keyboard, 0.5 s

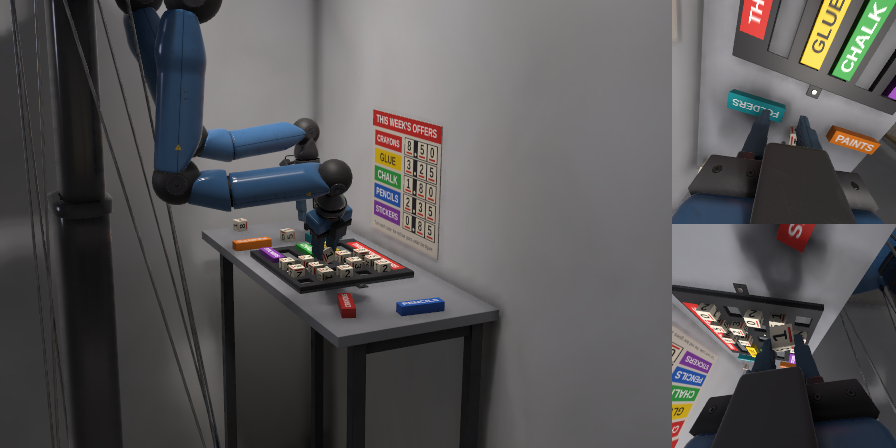R -23 560 1954, -10 84 54, -79 27 -56, 29. L -66 585 2364, 6 100 -4, -82 2 -56, 39. Base. Camera 663, 0 25 97, 100 -1 0

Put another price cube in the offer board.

R> a36 f29 w26 i4 e7 j19 x5 L> d5 f3 w97 k1 q33 l10
